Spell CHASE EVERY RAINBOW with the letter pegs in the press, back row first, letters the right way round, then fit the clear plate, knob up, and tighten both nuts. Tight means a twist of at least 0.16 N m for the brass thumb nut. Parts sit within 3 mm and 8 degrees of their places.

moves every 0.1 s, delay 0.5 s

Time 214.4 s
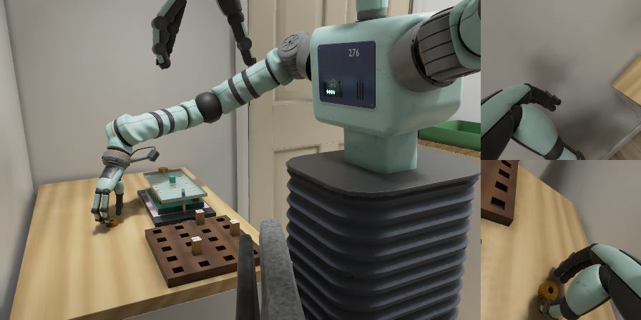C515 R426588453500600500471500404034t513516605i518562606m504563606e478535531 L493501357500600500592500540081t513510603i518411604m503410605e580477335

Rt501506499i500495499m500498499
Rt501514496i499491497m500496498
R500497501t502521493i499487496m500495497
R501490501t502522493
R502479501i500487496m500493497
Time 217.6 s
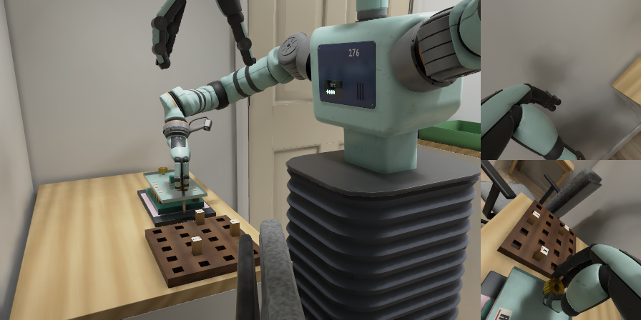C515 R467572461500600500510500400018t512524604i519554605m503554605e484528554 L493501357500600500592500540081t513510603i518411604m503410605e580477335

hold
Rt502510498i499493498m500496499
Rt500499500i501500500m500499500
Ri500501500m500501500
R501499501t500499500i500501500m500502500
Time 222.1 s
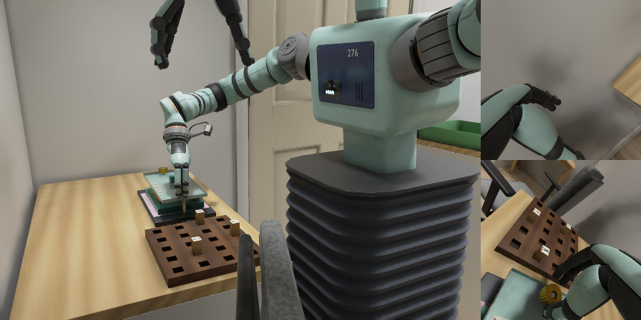C515 R469575459500600501510501401033t508513605i518558606m504559605e483529552 L492501357500600500592500540081t513510603i518411604m503410605e580477335

R475500492i499496499m499491498
R496500484i499493499m500497499
R517499485i500498500
R533497495m500501500
R533497507
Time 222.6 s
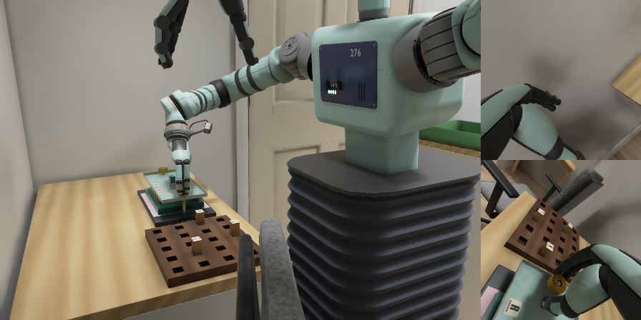C515 R465574464500600500511500401032t513520605i519565606m504563606e485527556 L493501356500600500592500540081t513510603i518411604m503410605e580477335

R524498518
R504499519e509498515
R483500510
R471500501
R465500497
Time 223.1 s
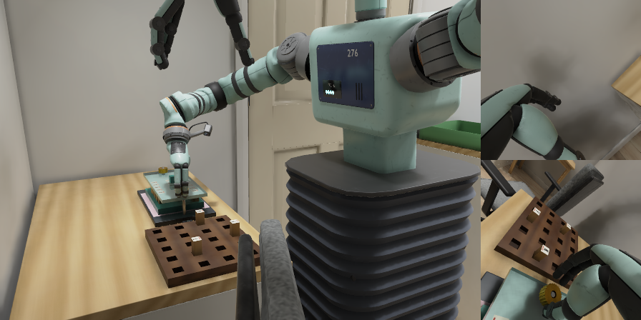C515 R469575459499600501510501401033t508514605i518559605m504558605e482528552 L492501357500600500592500540081t513510603i518411604m503410605e580477335

R472500498m499492499
R487499500i498493499m500497500
Ri499498500m500499500
Rm500501500
Rm500501500
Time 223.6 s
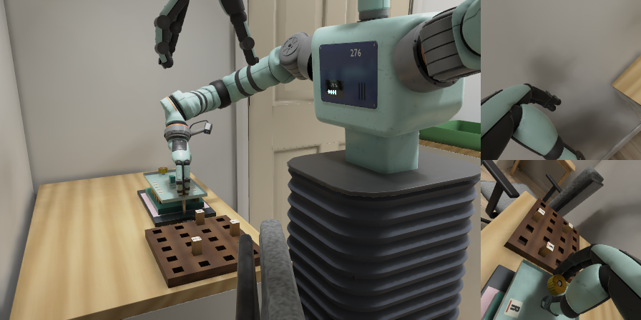C515 R465575463500600500511500401032t513520605i519565606m504563606e485527556 L493501356500600500591500540081t513510603i518411604m503410605e580477335

hold
hold
R499500500
Ri500501500
hold
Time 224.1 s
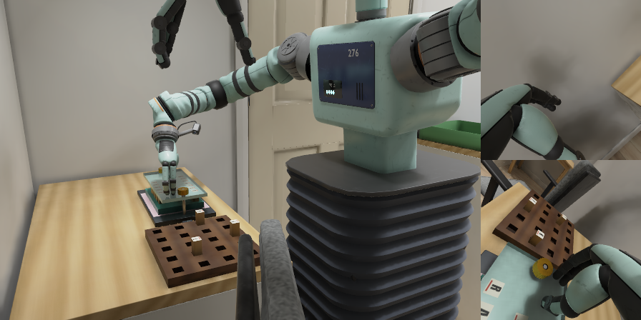C515 R460575463500600500510500400026t513520605i517559606m503559605e483527553 L493501357500600500592500540081t513510603i518411604m503410605e580477335

hold
R507498490
R515497481
R527498488
R534498501
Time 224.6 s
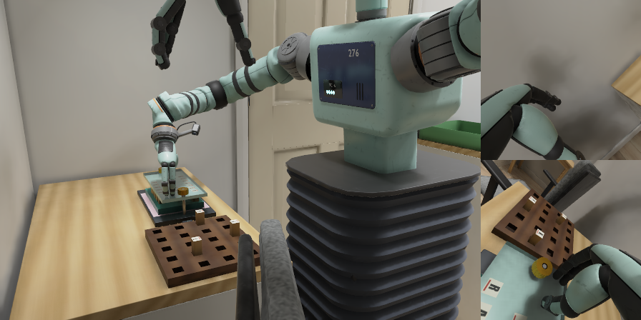C515 R459575463500600500510500400027t513520605i517559606m503559605e483527553 L492501357500600500592500540081t513510603i518411604m503410605e580477335

R529499514
R517498520t508508500
R495498515
R476499506t500501500
R467500498
